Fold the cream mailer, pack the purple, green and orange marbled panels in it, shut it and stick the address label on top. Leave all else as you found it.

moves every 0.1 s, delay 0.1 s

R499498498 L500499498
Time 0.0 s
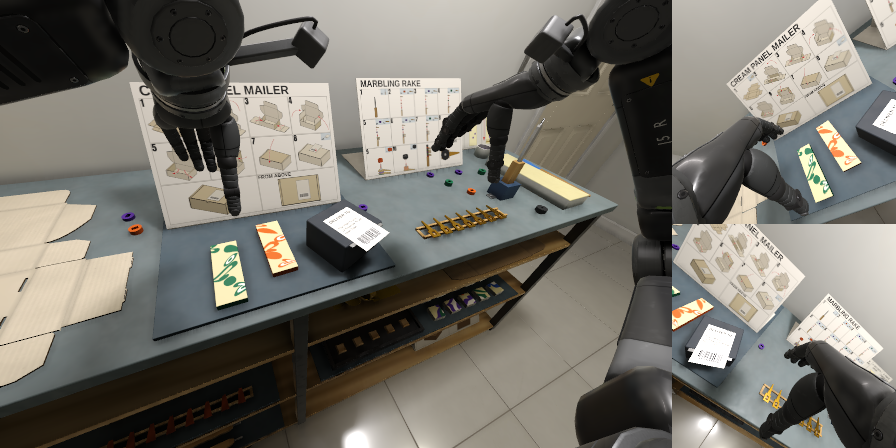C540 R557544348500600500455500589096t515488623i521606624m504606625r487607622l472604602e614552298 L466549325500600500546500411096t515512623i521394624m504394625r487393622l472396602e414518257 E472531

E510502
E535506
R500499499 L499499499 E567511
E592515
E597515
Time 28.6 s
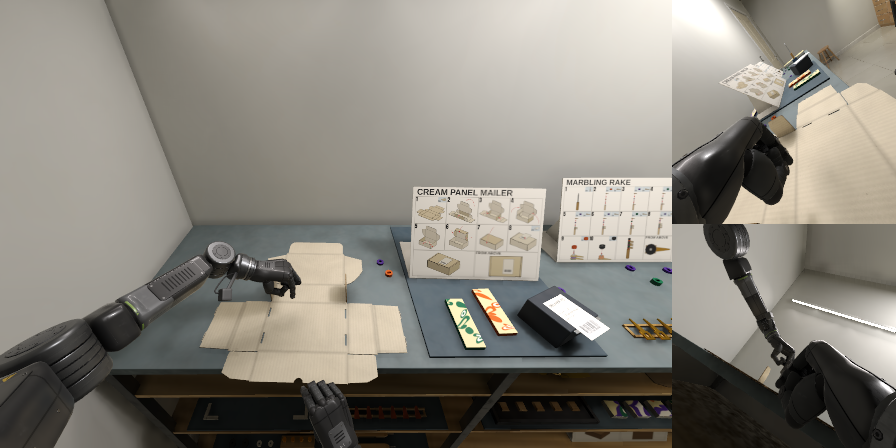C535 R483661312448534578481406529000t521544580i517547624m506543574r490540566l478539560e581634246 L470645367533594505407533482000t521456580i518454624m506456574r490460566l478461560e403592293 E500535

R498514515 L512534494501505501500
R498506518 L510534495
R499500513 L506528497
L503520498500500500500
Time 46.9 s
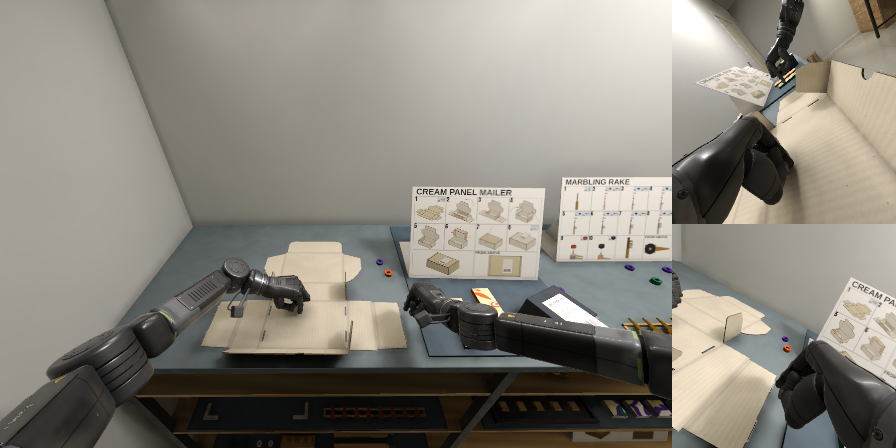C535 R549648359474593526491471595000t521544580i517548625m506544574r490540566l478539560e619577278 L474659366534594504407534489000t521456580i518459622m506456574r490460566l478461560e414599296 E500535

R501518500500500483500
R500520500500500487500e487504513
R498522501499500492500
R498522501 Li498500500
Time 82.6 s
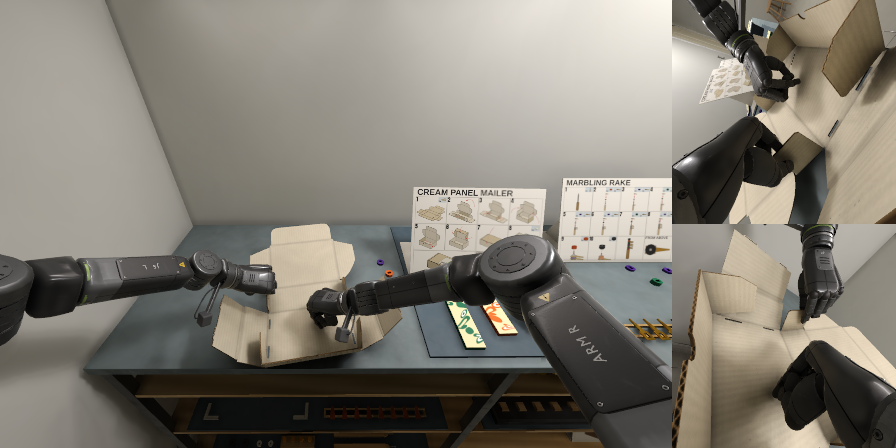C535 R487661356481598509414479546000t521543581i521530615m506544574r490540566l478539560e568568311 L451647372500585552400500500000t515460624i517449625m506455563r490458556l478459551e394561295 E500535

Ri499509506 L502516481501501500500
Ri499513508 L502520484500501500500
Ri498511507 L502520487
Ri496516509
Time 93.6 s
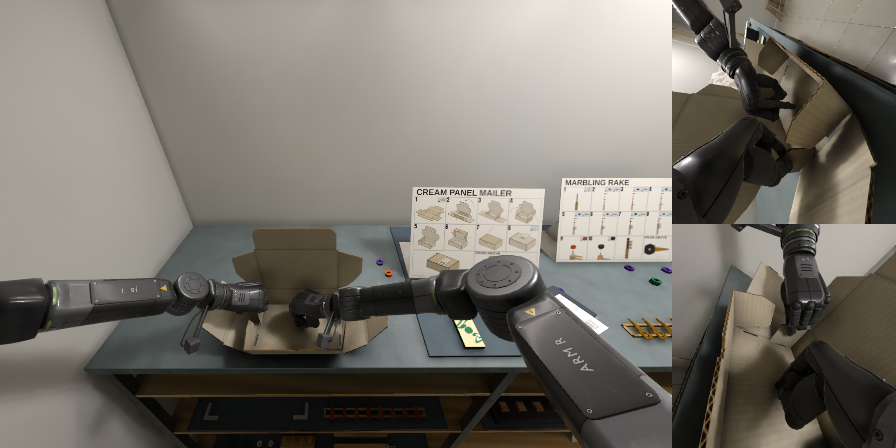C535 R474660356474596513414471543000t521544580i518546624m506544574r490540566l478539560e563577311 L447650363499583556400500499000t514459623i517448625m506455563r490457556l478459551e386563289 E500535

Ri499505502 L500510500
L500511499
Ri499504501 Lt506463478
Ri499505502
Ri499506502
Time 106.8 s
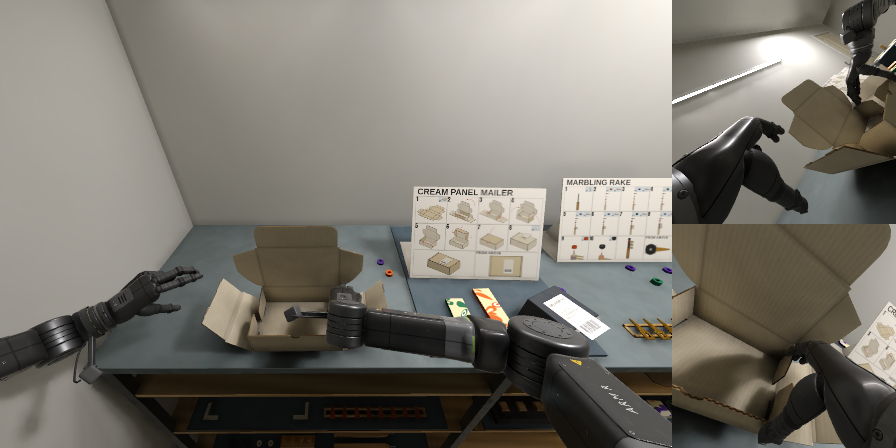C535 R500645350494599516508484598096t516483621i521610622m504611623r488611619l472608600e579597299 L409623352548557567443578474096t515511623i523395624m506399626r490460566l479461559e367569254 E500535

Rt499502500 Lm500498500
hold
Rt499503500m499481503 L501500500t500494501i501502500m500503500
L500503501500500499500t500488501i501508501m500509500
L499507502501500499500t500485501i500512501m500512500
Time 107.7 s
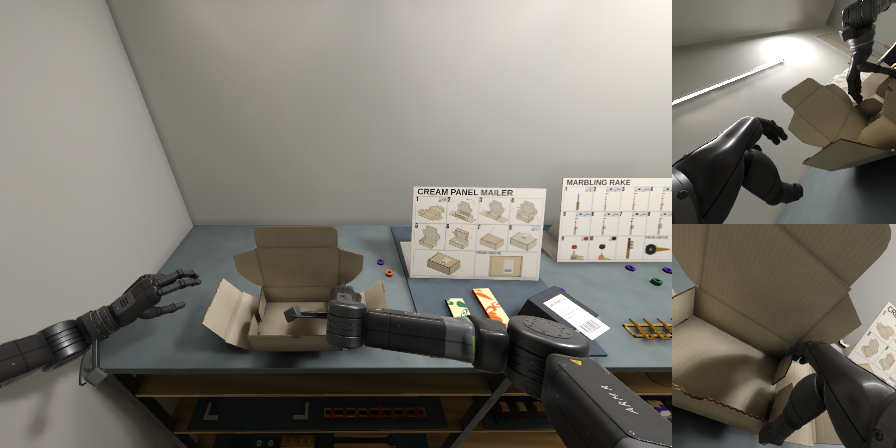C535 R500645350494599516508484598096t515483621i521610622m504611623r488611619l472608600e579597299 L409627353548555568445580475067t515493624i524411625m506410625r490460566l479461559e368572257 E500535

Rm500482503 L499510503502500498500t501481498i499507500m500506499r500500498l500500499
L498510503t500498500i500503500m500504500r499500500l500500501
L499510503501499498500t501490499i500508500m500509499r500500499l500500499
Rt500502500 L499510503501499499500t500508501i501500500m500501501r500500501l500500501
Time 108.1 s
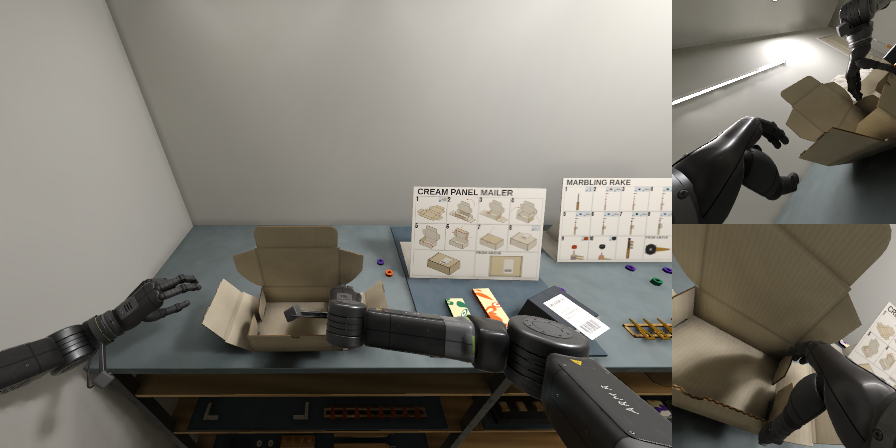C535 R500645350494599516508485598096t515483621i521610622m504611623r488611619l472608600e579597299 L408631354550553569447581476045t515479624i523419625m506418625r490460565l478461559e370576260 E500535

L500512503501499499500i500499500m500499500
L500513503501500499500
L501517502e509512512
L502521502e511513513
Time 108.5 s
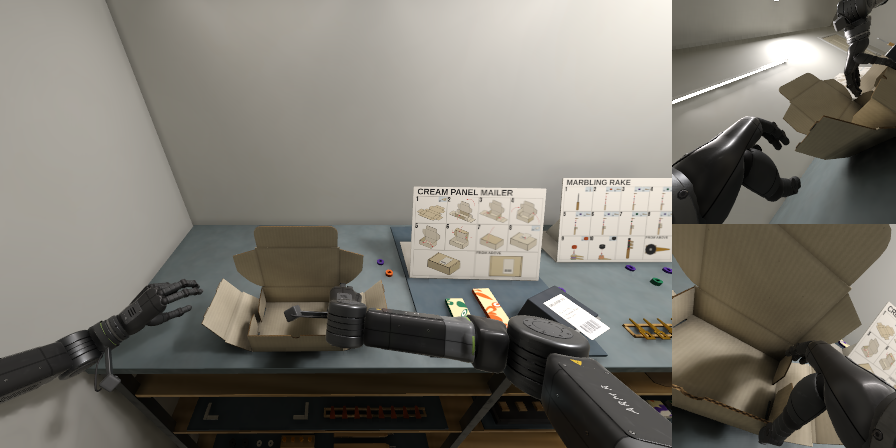C535 R500645350494599516508484598096t515484620i521610622m504611623r488611619l472608600e579597299 L407635356550551570448582477051t515486625i524420626m506419625r490460566l478461560e372580262 E500535

L504525501500500501500
Rt500500501 L507526501499501502500
L518520500499503503500
L529511500498505504500
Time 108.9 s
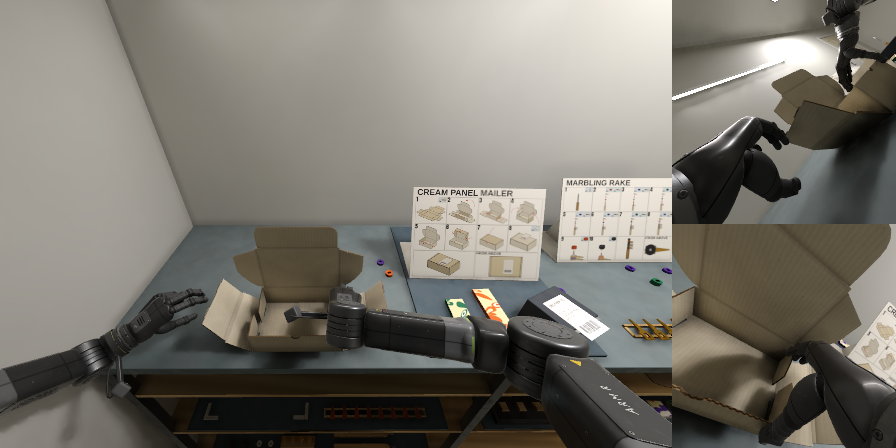C535 R500646350494599516508484598096t515483620i521610622m504611623r488611619l472608600e579597299 L408645356550551570448582477052t515486625i523420626m506419625r490460566l478461560e376586267 E500535

Rm500482504 L537503500499506504500
L538498500500506503500
Rt501503501 L535495500501506501500
Rt501503500 L532493499502505499500
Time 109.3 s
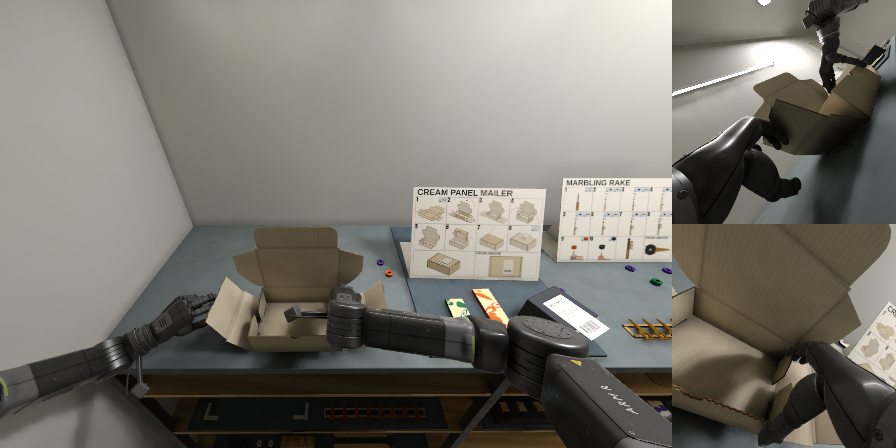C535 R500645350494599516508485598096t515482621i521610622m504611623r488611619l472608600e579597299 L420648356553554565443580480052t515487625i523420626m506419625r490460566l478461560e378587269 E500535

Rt500503500 L529491499502503498500
Rt500503500 L528490499502503498500e501497504
Rm499483503 L528488499i501499500e500496504
L528487500501502499500e501497505
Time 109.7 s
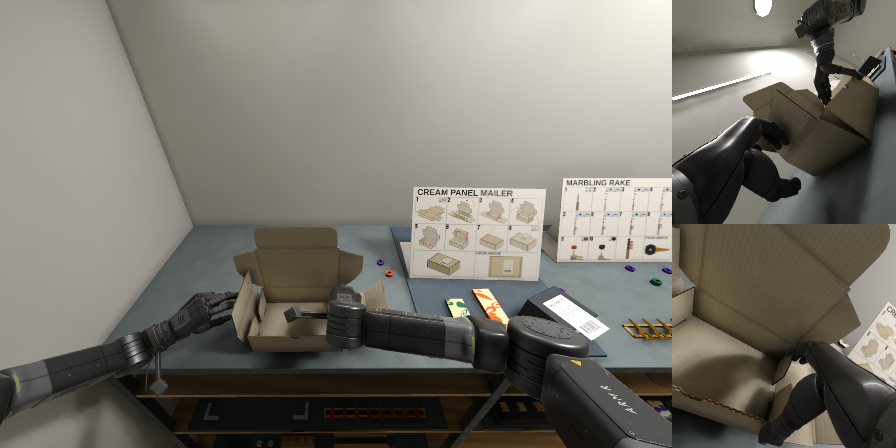C535 R500645350494598516508484598096t515484620i521610622m504610623r488611619l472608600e579597299 L432645356557552564443581485052t515487625i523420625m506419625r490460566l478461560e379586271 E500535

L528489500
R502509496 L528492500500501500500
Rt501500500m500483502 L525495500498501504500i501497500
L521497501495501508500
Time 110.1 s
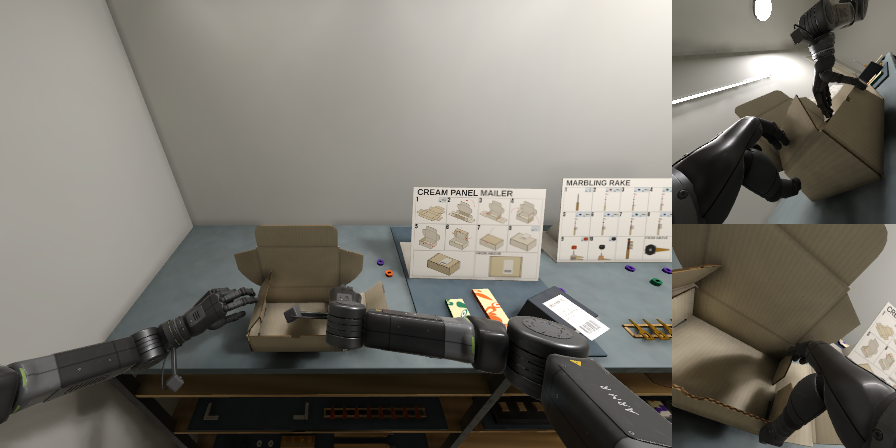C535 R500646350494598516508484598096t515485620i521610622m504611623r488611619l472608600e579597299 L443641356559551563444582487052t515487625i523421625m506419625r490460566l478461560e379585272 E500535

Rt500499500 L515500503492500513500i501497500
L511503503490500517500
L509504503490501519500
L508506503490501519500
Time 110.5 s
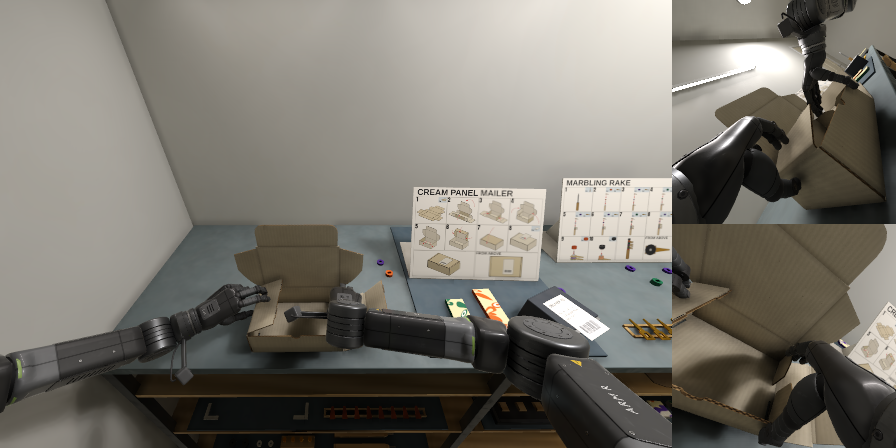C535 R500646350494599516508484598096t515483620i521610622m504610623r488611619l472608600e579597299 L448642356550564558432571480053t515487625i524418625m506419625r490460566l478461560e378580273 E500535

L508506503491502519500
Rm500484503 L508507502491503520500
L507507502492504520500i500501500
L507508501492504519500i500502500
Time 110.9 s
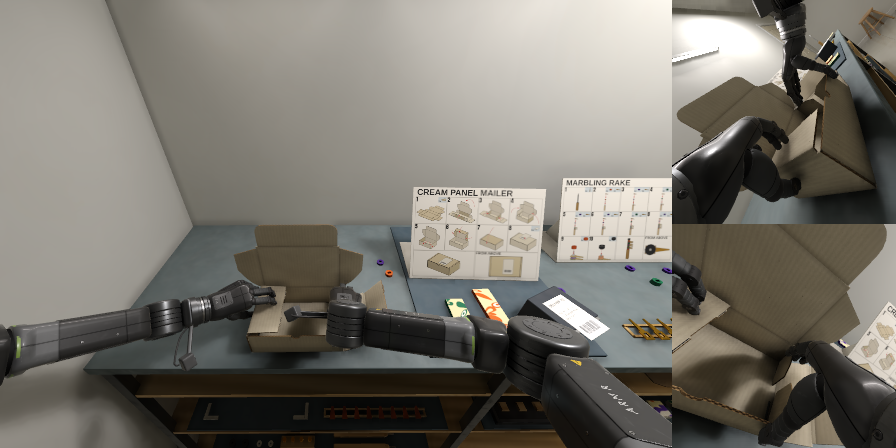C535 R500645350494599516508485598096t515483620i521610622m504610623r488611619l472608600e579597299 L450645357533581548417549475054t515487625i524417625m506419625r490460566l478461560e379572278 E500535

L504505501494502513500
L502502500497501507500i501503501
hold
hold
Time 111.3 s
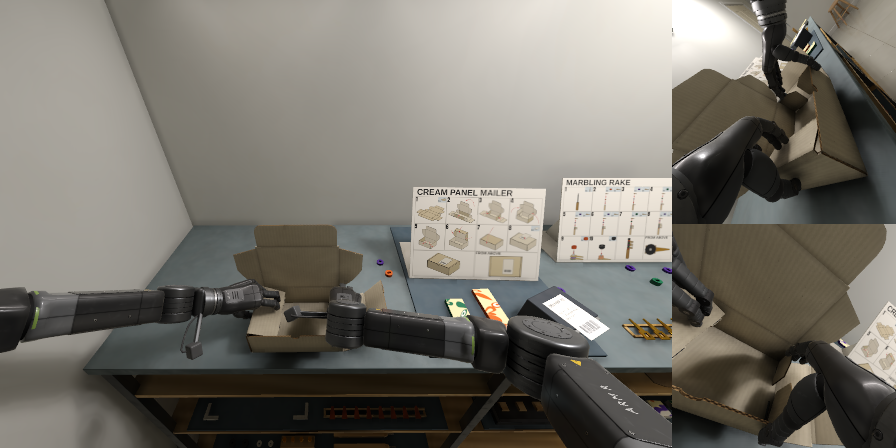C535 R500645350494599516508485598096t515483620i521610622m504610623r488611619l472608600e578597299 L451647357519589540408531475054t515487625i524418625m506419625r490460566l478461560e383562285 E500535

Rm499485503 L501500500500500500500
Li500503500
hold
Li499503499
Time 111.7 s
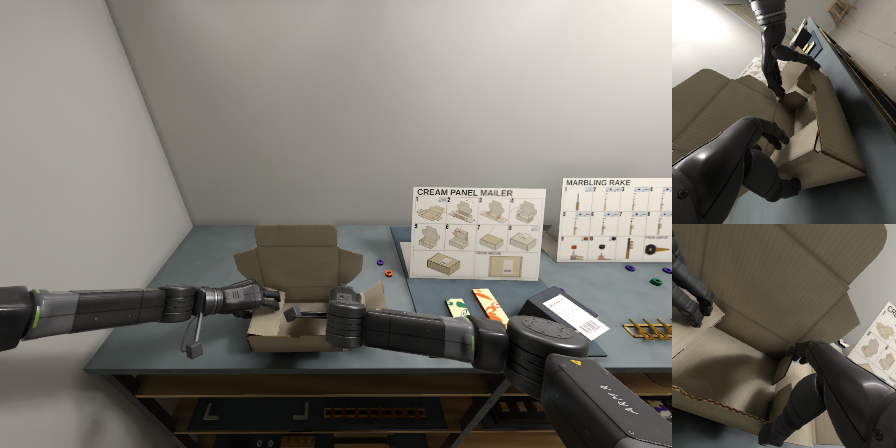C535 R500645350494599516508485598096t515483620i521610622m504610623r488611619l472608600e578597299 L451647357519589540408531475053t515487625i524419626m506419625r490460566l478461560e383562286 E500535

Le497505496
hold
Le495511493
Le496511494
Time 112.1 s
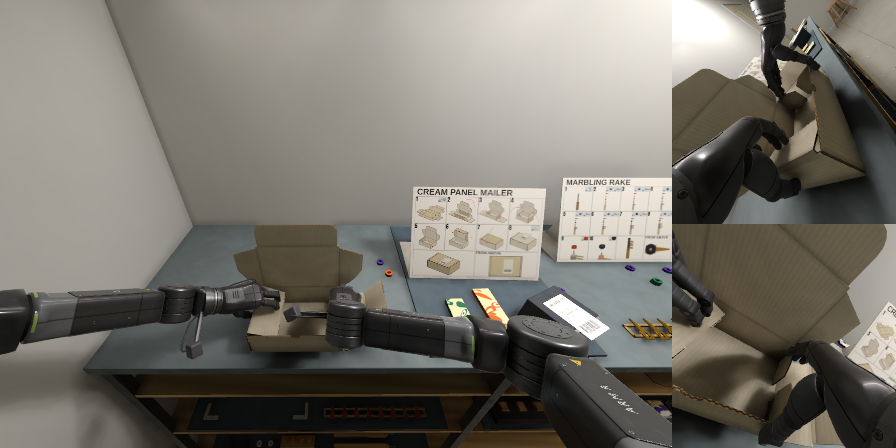C535 R500645350494599516508484598096t515483620i521610622m504611623r488611619l472608600e578597299 L451647357519590540408531475053t515487625i524419625m506419625r490460566l478461560e383563285 E500535

Le495512492
Le496511493
hold
Rm499485503 Le497512493
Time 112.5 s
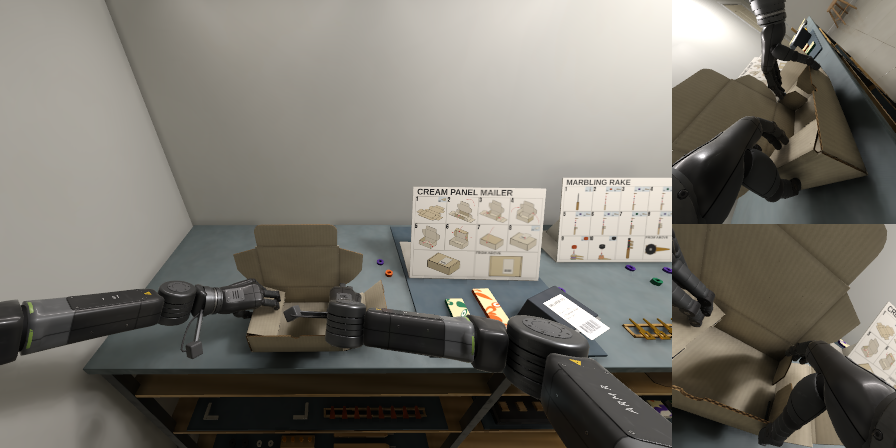C535 R500645350494599516508485598096t515483620i521610622m504611623r488611619l472608600e578597299 L451647357519590540408531475053t515487625i524419625m506419625r490460566l478461560e381568282 E500535

hold
Le497514492
Rm500486503 Le497513492
Le497515491
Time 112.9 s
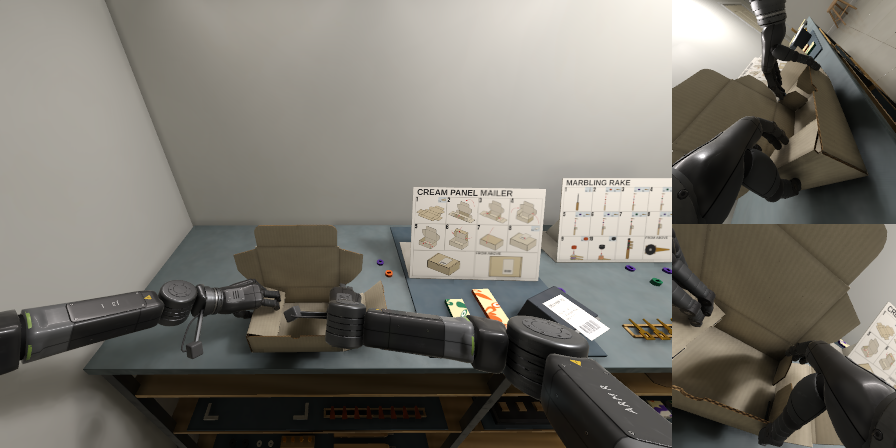C535 R500645350494599516508484598096t515483620i521610622m503611623r488611619l472608600e578597299 L451647357519590540408531475053t515487625i524419625m506419625r490460566l478461560e380572280 E500535

Le499513494
Le499514493
Le499515492
Le499517490
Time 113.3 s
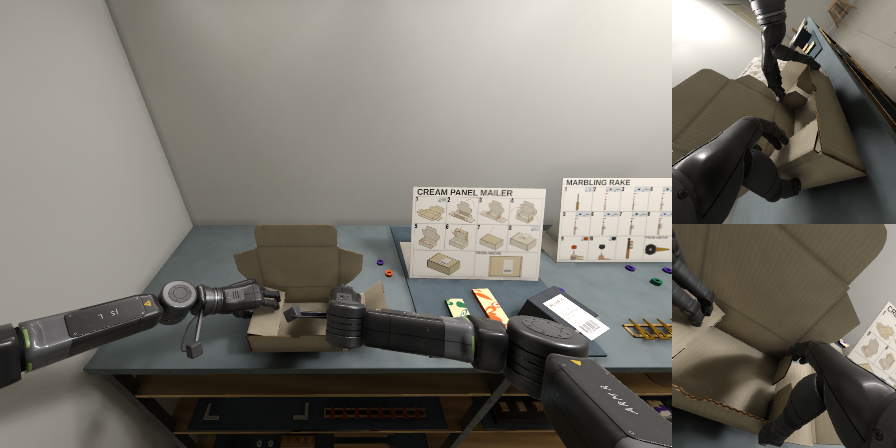C535 R500645350494599516508485598096t515483620i521610622m504611623r488611619l472608600e578597299 L451647357519590540408531475053t515487625i524419625m506419625r490460566l478461560e379577277 E500535

Le500518490
Li500503501e501518491
Le502519491
Rt501501501 Le503521490
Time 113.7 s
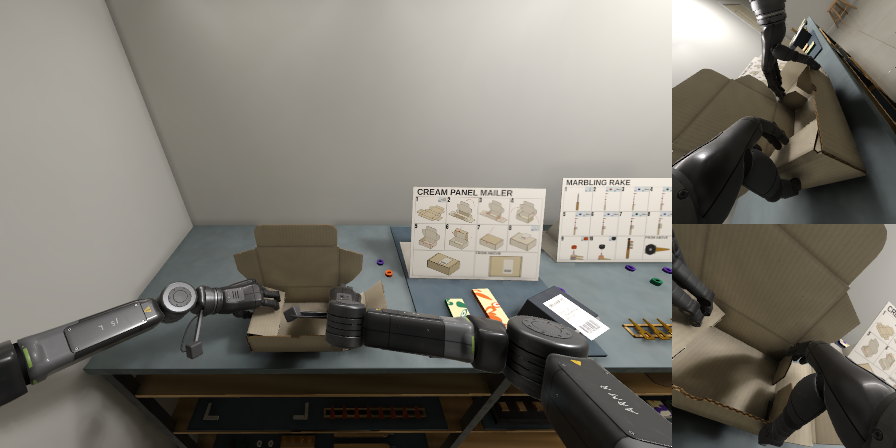C535 R500645350494599516508485598096t515483620i521610622m504611623r488611619l472608600e578597299 L451647357519590540408531475053t515487625i524419626m506419625r490460566l478461560e379584273 E500535

Li500503500e504522490
Le506523490
Li500502499e507523490
L501500500500500503500t500496499m500504500e508521493
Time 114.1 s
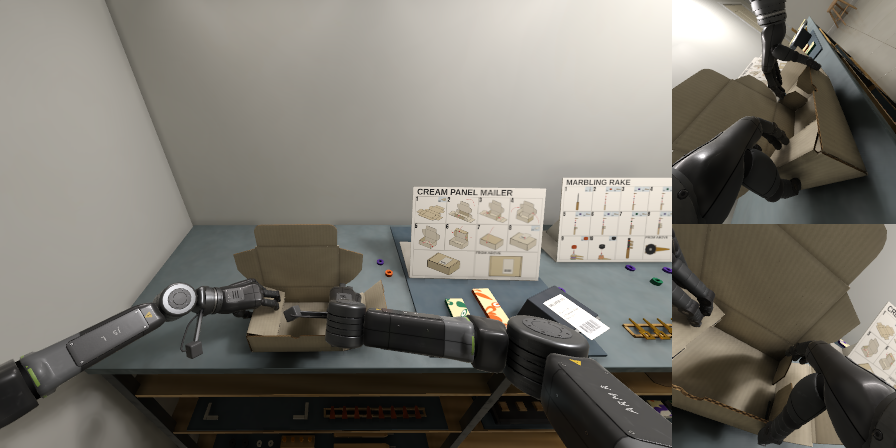C535 R500645350494599516508485598096t516483621i521610622m504611623r488611619l472608600e578597299 L451647357519589540408531475053t515487625i524420626m506419625r490460566l478461560e381592270 E500535

L501502499498501510500t500495500i500501500e506509501
Rt500502501 L502504499497502516500t500495500i500501500m500505500
L503504500496502519500i500502500m500501500
L503505500496502519500t500494499i500504499m500502499r500500498l501500499
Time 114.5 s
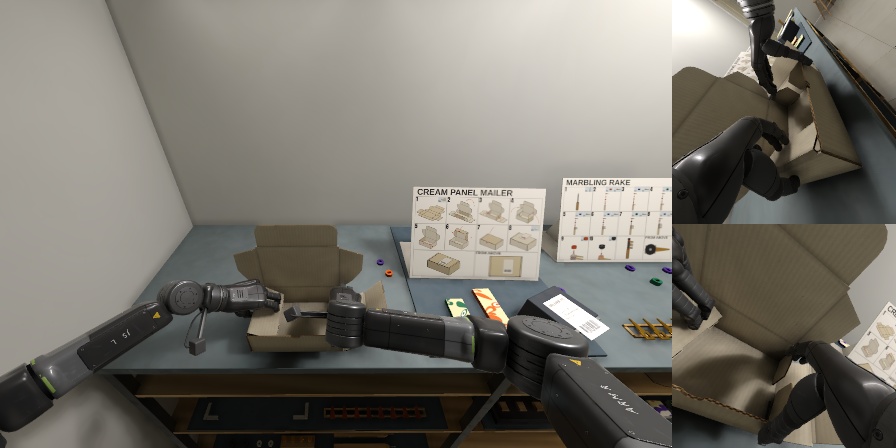C535 R500645350494599516508485598096t515483621i521610622m504611623r488611619l472608600e578597299 L451648357507592538405517476046t515483625i524420626m506423625r490460566l478461560e383597270 E500535

Rt500503500 L503505500496502519500l501500498
Rm500485503 L502506499497502519500t500494499i500504500m500504500r500500498
L502506499497502520500m500504500r500500498
L502505499496502519500i500503500l500500499
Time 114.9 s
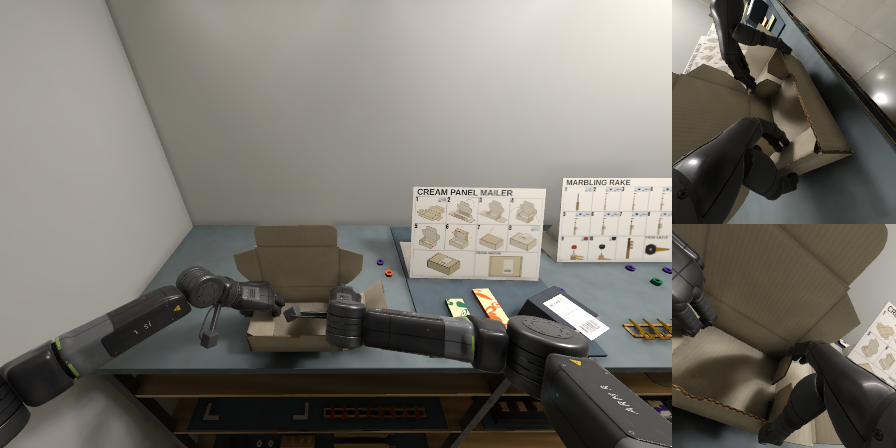C535 R500645350494599516508485598096t515484621i521610622m504611623r488611619l472608600e578597299 L450650356484593534403492478039t515479624i524424625m506425624r490460564l479461558e386594277 E500535

Rt500501500 L502504500496502517500t501495500i500504500m500504500
Rt499500500 L501504500497502514500t501494500i500504500
L501503499498502510500t501492499i500504500m500504500r500499499l500500499
Rt499500500 L500502499499501505500t501490498i500504499m500505499
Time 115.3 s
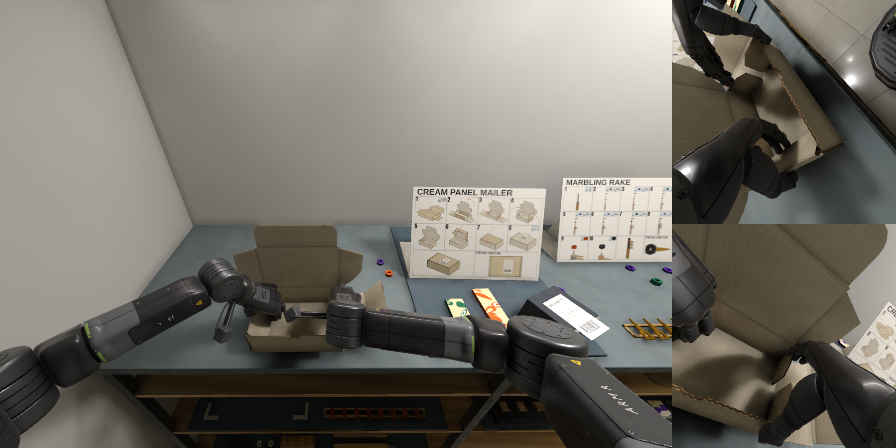C535 R500645350494599516508484598096t515484620i521610622m504611623r488611619l472608600e578597299 L450652356465589530406470481033t515476624i523427625m506428625r490460563l479461557e391593283 E500535

Rt499500500 L500501499t501489498i500505499m500506499l500499499
Rt499499500 L500500499t502489498i500505499r500500499
L500500499500501499500t502489498i499505500m500506499
L499500499500501498500t502488497i499505499m500507498r500500499l501500499
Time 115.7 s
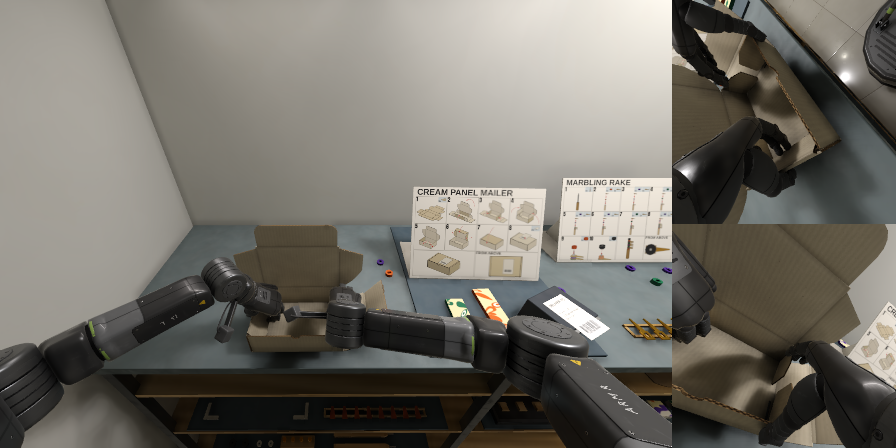C535 R500645350494599516508484598096t515483620i521610622m504611623r488611619l472608600e578597299 L449652356463588530407467482026t515472623i524431624m506431625r490459562l478460556e392593284 E500535

Rt500500501 L499500499t502487497i499506499m500508498
L499500499t502486496i500507498m500509497r500500499
L499500499500500499500t503485496i500507499m500509497
Rt501503501 L498500499t503484496m500510497l500500499
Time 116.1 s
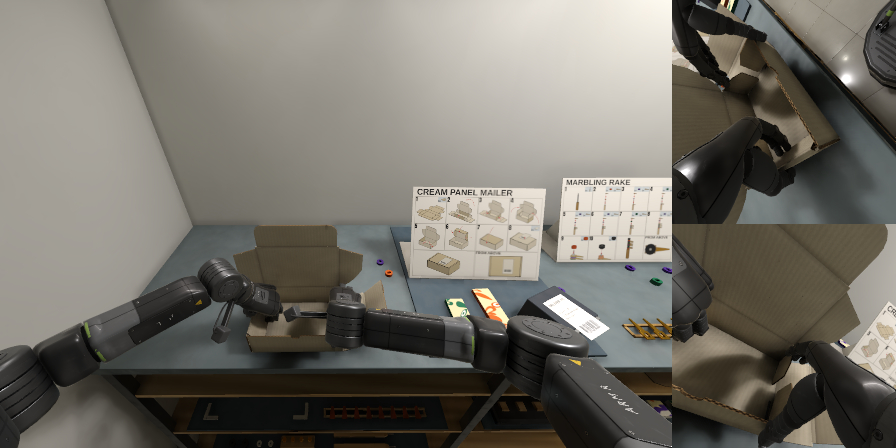C535 R500645350494599516508485598096t514481620i521610622m504611623r488611619l472608600e578597299 L448652356465589530406469483022t514470623i523433624m506432625r490459561l479460555e391592283 E500535

Rt501503501 L498500499500500499500t503484495i499507498r500499499
Rt501504500 L498500499500501499500t503483495i499509498m500512496
L497500499t503482494i499510497m500513495
L497500499500500499500t503481494m500513495r500500499
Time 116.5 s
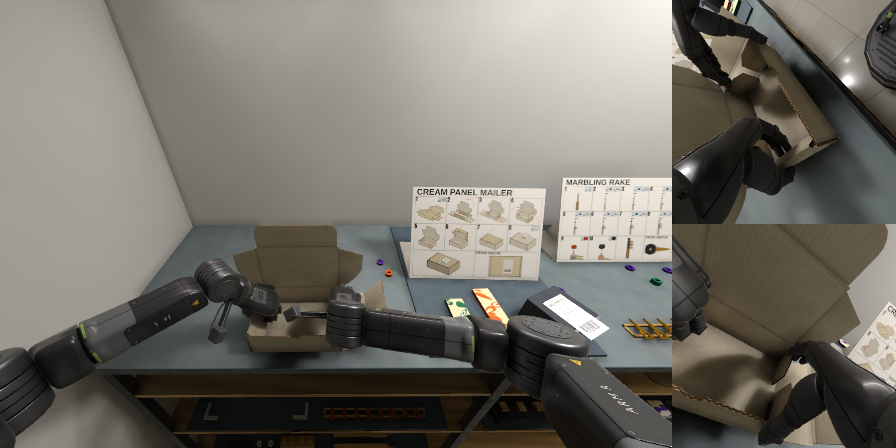C535 R500645350494599516508485598096t515483620i521610622m504611623r488611619l472608600e578597299 L448652356467589531406471484019t515468623i523434625m506433625r490458560l479460554e390592282 E500535

Rt501502500 L496500499500500499500t504480493i499511497m499514494l500499499
hold
L497501499500500500500t504479492i498512497m499516494
Rm499485503
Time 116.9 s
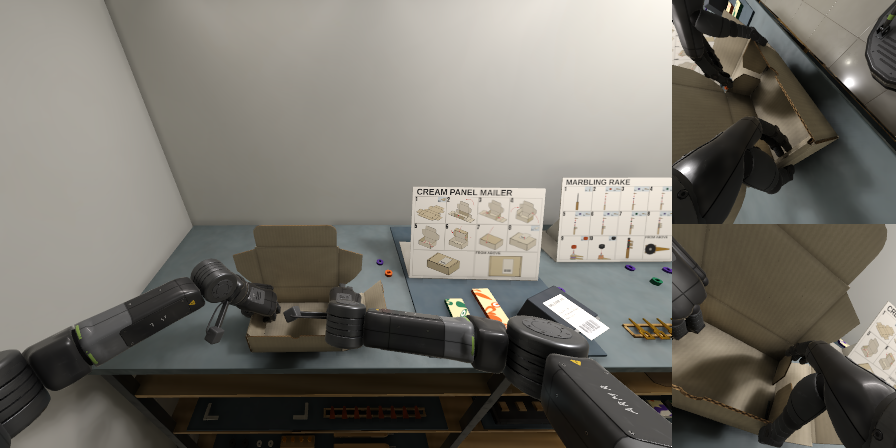C535 R500645350494599516508484598096t516484620i521610622m504611623r488611619l472608600e578597299 L447652355469590531405473484017t515466623i524434625m506433625r490458559l478459553e389592282 E500535

Rt500500501 Lt504478491i498513496m500516493r499499499
Rt499500500i500497501m499493502r500497502l500498501 Lt505477491i499513496m500517493l500500499
Rt499503501i500495502r500493503l500495503 Lt505476490i499514495m500516493
R501507497496500500500t500503501i500497501m500496501r500495502l500498502 L496501498500503496500t505477491r500500498
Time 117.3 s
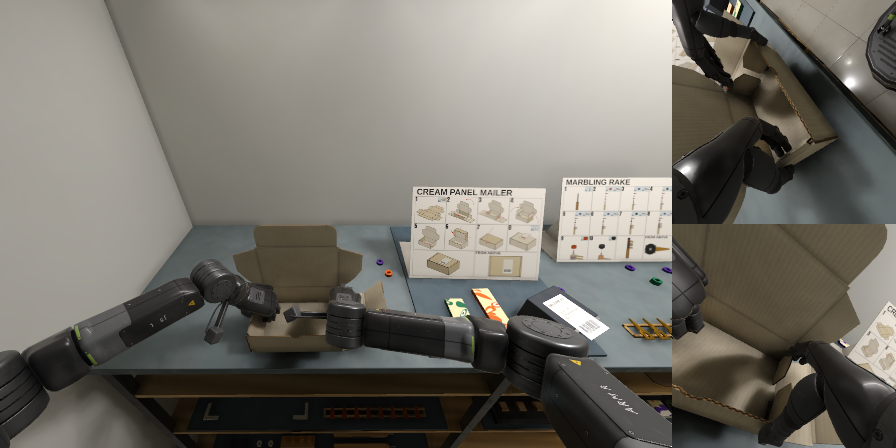C535 R500645350494599516508485598096t515484620i521609623m504611623r488610620l472605602e578597299 L447652356469590531405473484016t515466623i524435625m506434625r490458559l478459553e389592281 E500535

R501505499497500500500t500499500i500502499m500498500r500501499l500504497 L495502498500507489500t504481493i498511496m499514494l500499499
R501502500498500500500t500496499i500506497m500500499r500507497l500507496 L494503497500510485500t504485495i498508498m499511495r500499498
R501500501m500501500r500507497l500507496 L494505498500511483500t503488496i499507498l500499499
R501497502499500500500 L494506498500510485500t503491497i500506499m500508497
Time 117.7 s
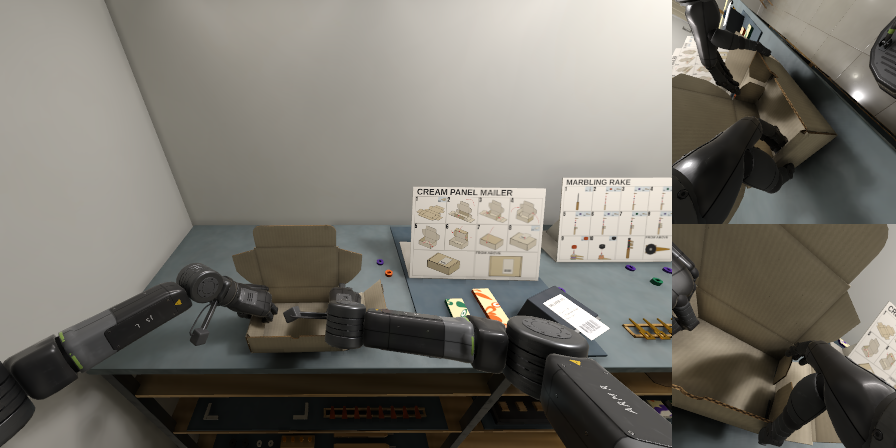C535 R500646350494599516508485599096t515483620i521609622m504612622r488609620l472607600e578597299 L447652355483593533401485492013t515465623i523436624m506436624r490458557l478458552e387593278 E500535

R501495502500500500500 L495508498500508487500t502492498m500507498
R501496501501500501500 L497510498500506493500t501493498m500505499
R501497500 L499514498500503499500t501494499i499504499
L500518498499501503500t500493498m500503499
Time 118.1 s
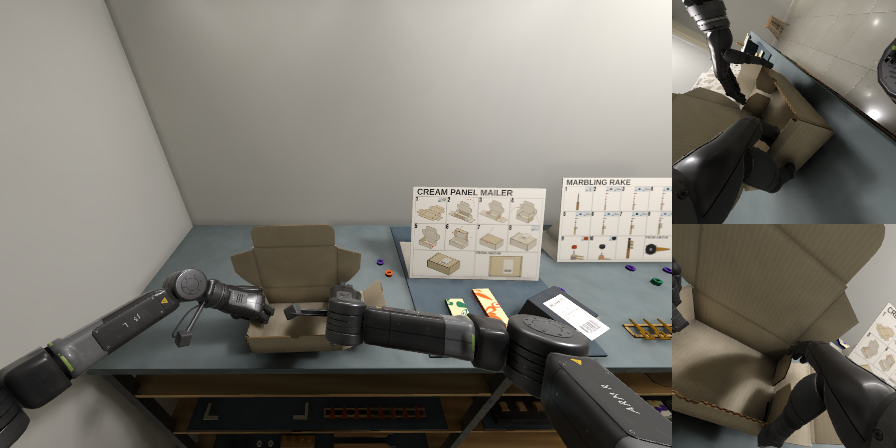C535 R500645351494599516508485598096t515481620i521612621m504613622r488613618l472609599e578597299 L446654355504594535400502504012t517465623i523437624m506439623r490456556l478458551e386595275 E500535

L500521498499500504500t500490497i499505499m500503500
L499521497498500503500i500504499
hold
hold
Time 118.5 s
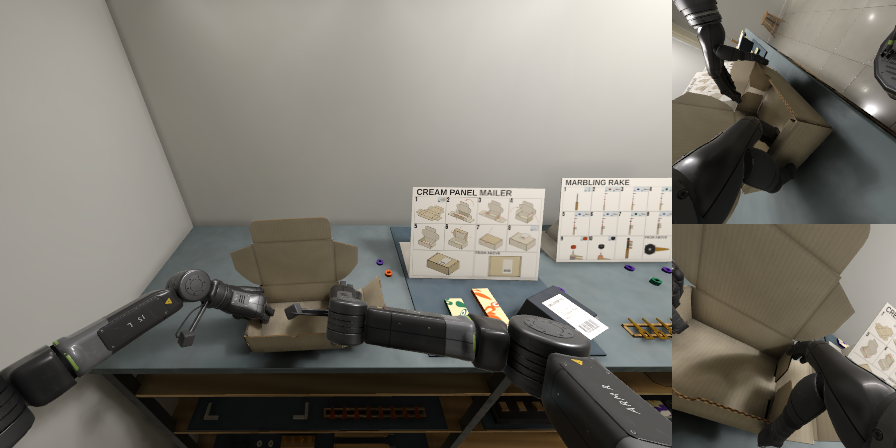C535 R500644351493598516508484598096t515481620i521612621m504613622r488613618l472609599e578597300 L446655356500593536400498504010t517466623i523440624m506442623r489457553l477458551e387595277 E500535

hold
hold
Lt501484495i499503499m500503499l501501500
Lt502472488i499510497m499509496r500500504l501501501
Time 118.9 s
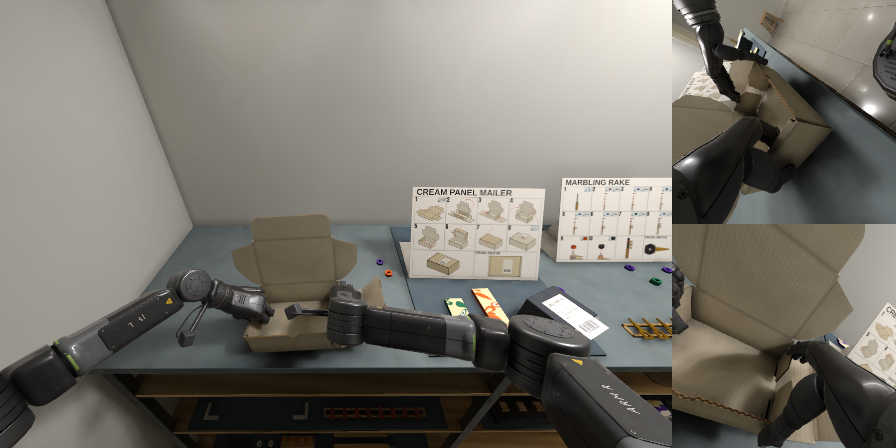C535 R500644351493598516508484598096t515481620i521612621m504613622r488613618l472609599e578597300 L446655356500593536400498504009t516466623i523441624m506442623r489457553l477458551e387595277 E500535

Lt504465482i498513495m499512494
Lt504465482r500500503l501500500
Rt500500499 L500518497t504464481i498512495m500510495
Lt504464481
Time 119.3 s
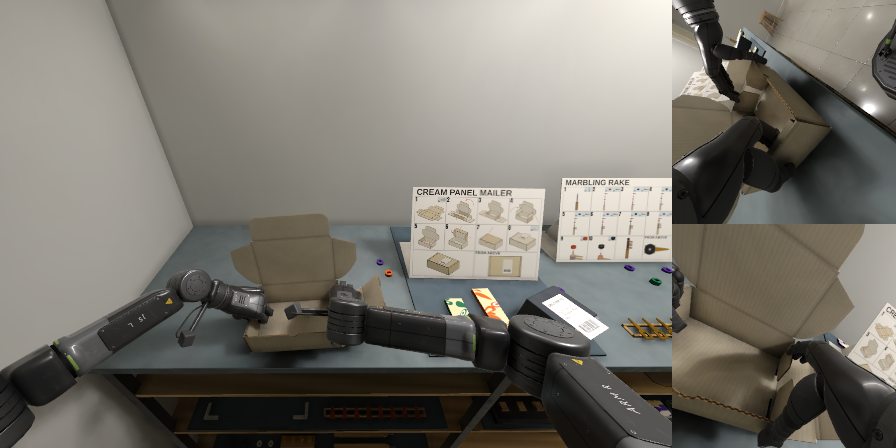C535 R500644351493598516508484598096t515481620i521612621m504613622r488613618l472609599e578597300 L446655356499593537400497504003t516464623i522445622m505447621r489457553l478459551e387595277 E500535

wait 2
Rt500500501
Lt503469485i499509496m499508496
L500519496t502473488i500506497m499506497
L499519496t502476490i500505498m499504498
Rt500502501 Lt501478492i500504499m499503499
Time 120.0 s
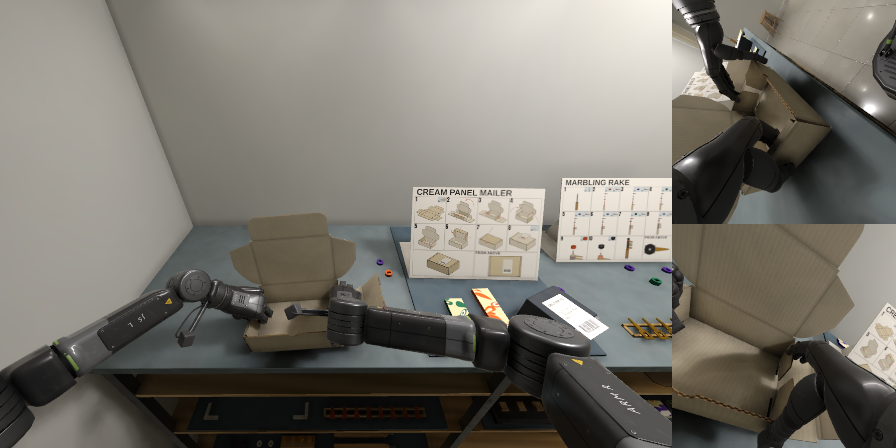C535 R500644351493598516508484598096t515480619i521612621m504613622r488613618l472609599e578597300 L446655356499593537400498504003t516464623i522445623m507447622r489457553l478459551e387595277 E500535

L499520497t501480493i499503499
Lt501481493m499502499
Rt500503501 Lt501482493i499503499
Rt500503500 Lt501483494
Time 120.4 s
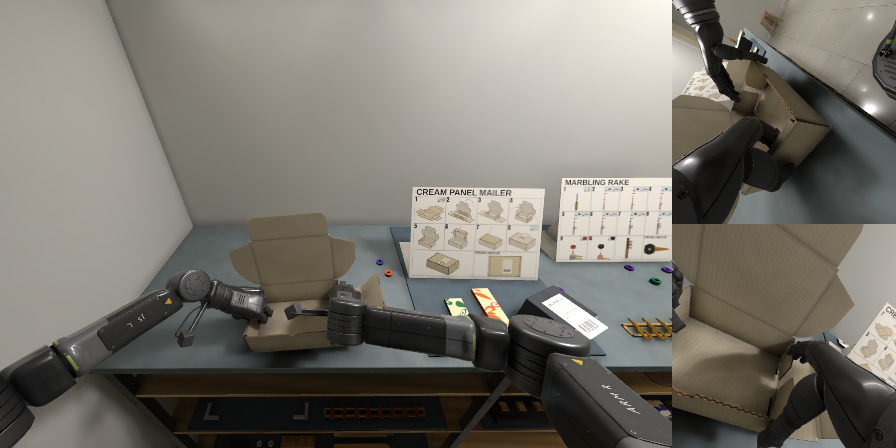C535 R500644351493598516508484598096t515480619i521612621m504613622r488613618l472609599e578597300 L446655357499593537400498504004t516465623i522444623m506446622r489457553l478459551e387595277 E500535

Li500502500m500502500
Rt499502500 Lm500501500
Lt501484494
Rt499500500 Lt501485495i500502499
Lt500486496m500501500
Rt499499500 L499520496t500487496i500501499m501500500
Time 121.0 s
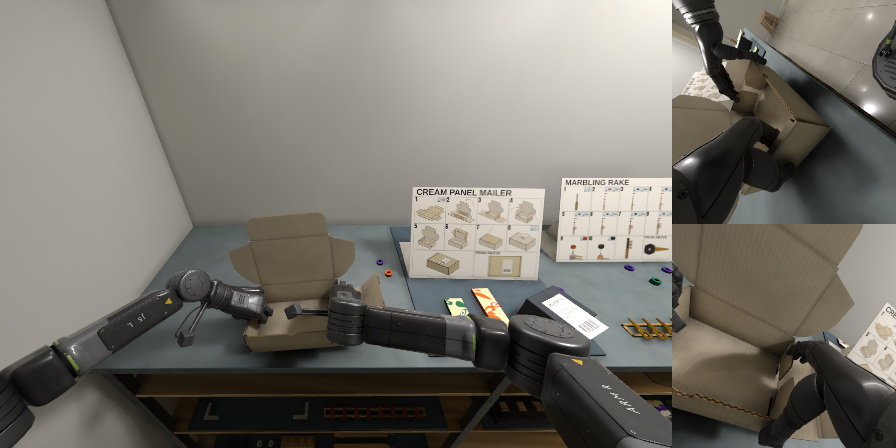C535 R500644351493598516508484598096t515483619i521612621m504613622r488613618l472609599e578597300 L446655356499593537400498504005t516465623i523444624m505446622r489457553l478459551e387595277 E500535

Lt500488496
L498520496i500500501
L498521496t500488496
hold
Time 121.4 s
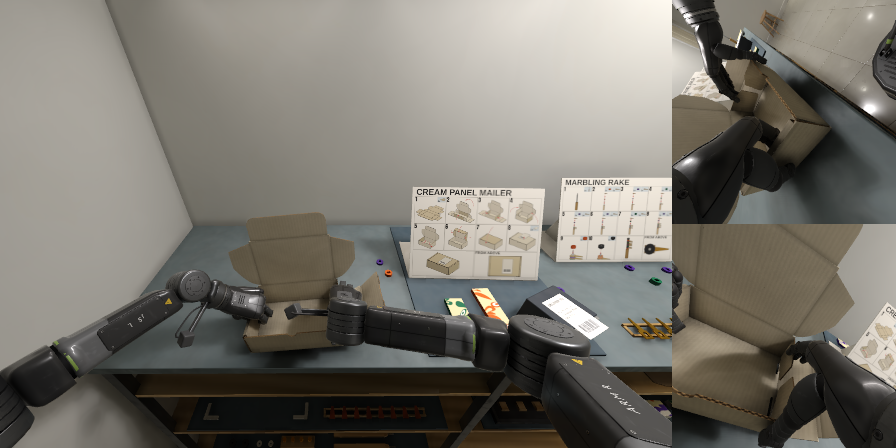C535 R500644351493598516508484598096t515481619i521612621m504613622r488613618l472609599e578597300 L446655356499593537400498504006t516465624i523444623m506445623r489457553l478459551e387595277 E500535

Lt500489497i500501499m499500500
hold
Li500500499
Rt500500501
hold
Rt500501500 L498517496t501478491i499506498m500505498r501500505l501500501
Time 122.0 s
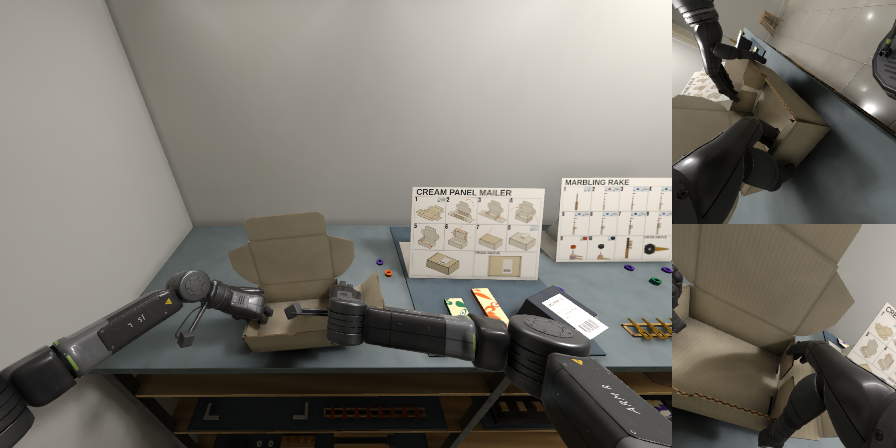C535 R500644351493598516508484598096t515480619i521612621m504613622r488613618l472609599e578597300 L446655356499593537400498504006t516465624i523443623m506445623r489458552l478459551e387596277 E500535

L498514496t504466483i498513495m500511494
L499511497t504463480i498514494m500512493r501500504
Rt501501501 L499509497t504463480i498514494m499513493
L499508496t504463480i498514494
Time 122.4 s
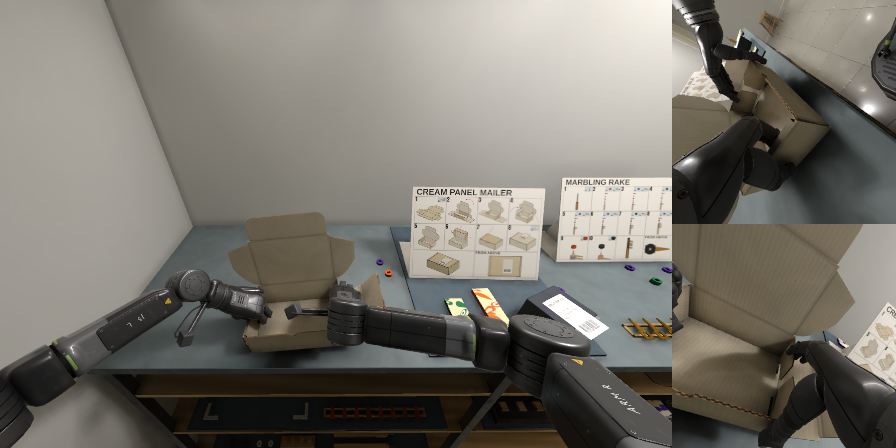C535 R500644351493599516508485598096t515481619i521612621m504613622r488613618l472609599e578597299 L446655356499593536400497504003t516464623i523444623m508446622r490457553l478459551e386595276 E500535

Lr500499503
Rt501503501
Rt501504501 L500508497l500500499
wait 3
L500509497t503468484i497512495m501510495
L500512497t502472487i498510496m501508496
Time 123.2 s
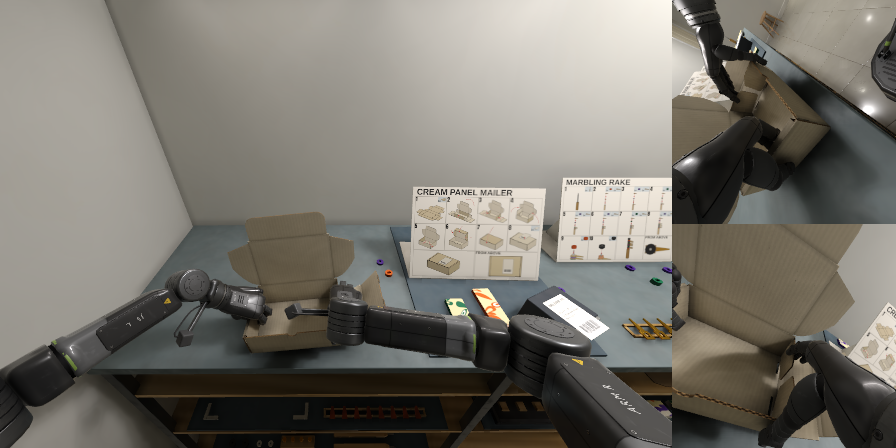C535 R500644351493599516508485598096t515482619i521612621m504613622r488613618l472609599e578597299 L446655356499593536400498504003t516463624i524444624m504446622r490457553l477459551e386595276 E500535

Rt501501500 L500515497t501475489i498508497m501506497
L500517497t501477491i499507498
L500518497t501479492i499506498m500505498
Rt501500500 L500519496t501480492i499505498m500504498
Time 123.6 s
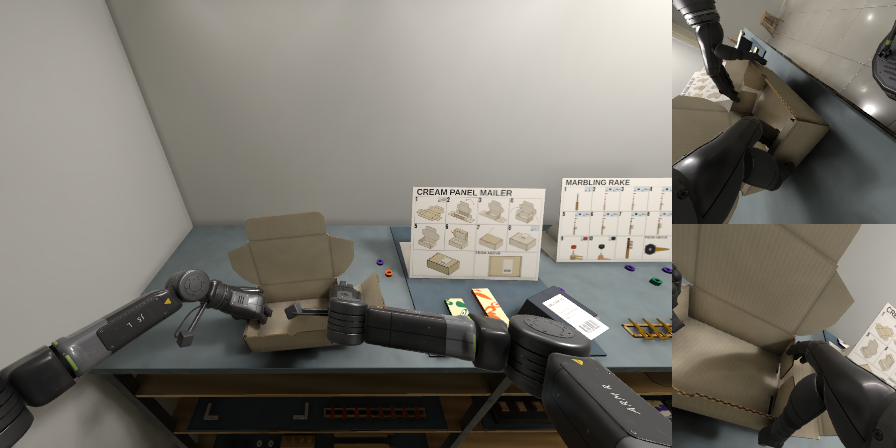C535 R500644351493598516508484598096t515483620i521612621m504613622r488613618l472609599e578597300 L446655356500593536400498504004t516464624i523444624m506446623r490457553l477459551e387595277 E500535

Rt500499500 Lt501480493
Lt501481493
Rt500499500 Li500504498
Rt500499500 Lt501482493m499503499
hold
Lt501483494i499503499m500502499
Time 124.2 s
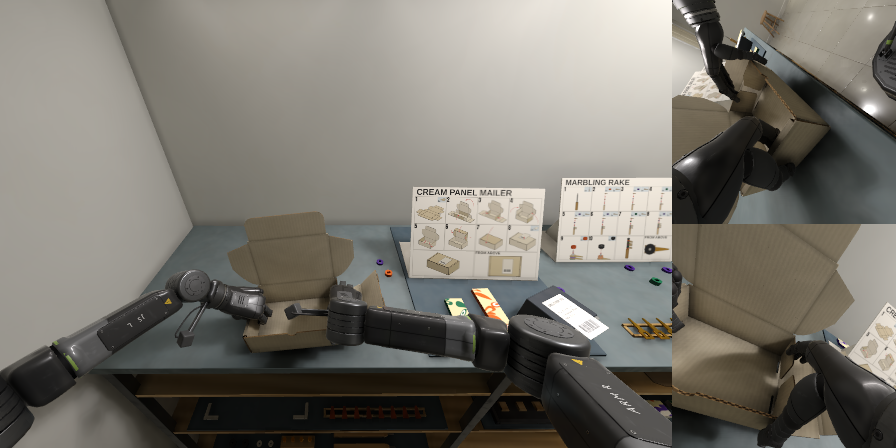C535 R500644351493598516508484598096t516481619i521612621m504613622r488613618l472609599e578597300 L446655356500593536400498504004t516465624i523444623m506446623r490457553l477459550e387596277 E500535

L499519496t500484494
L499520496t500485495
Rt499500500 Lt500486496i500502500m500501500
L498520496t500487496
